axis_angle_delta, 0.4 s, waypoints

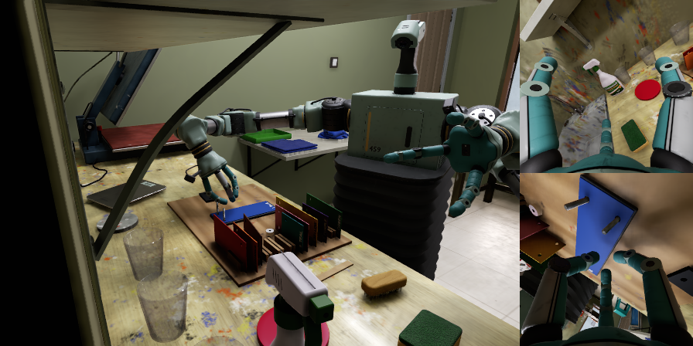R 450 -349 56, -21 45 -87, -51 -81 -29, 25, tips 0 -20 147, 18 10 147, -18 10 147. L 541 197 287, 91 -40 -8, -41 -90 -16, 142, tips 0 82 147, 71 -41 147, -71 -41 147. Base. Camera 1116 298 445, -74 -59 -32, -62 78 -1

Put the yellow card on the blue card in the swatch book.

right position: -0.8 3.0 2.5; rotation: 0.11 0.28 -0.95 13.8; gripper: 1.7; thumb: 0.0 0.3 -0.2; index: -0.5 -0.2 -0.2; middle: 0.6 -0.3 -0.2
left position: 0.0 0.0 0.0; rotation: -0.06 -1.00 0.02 0.1
base: 0.0 0.0 0.0
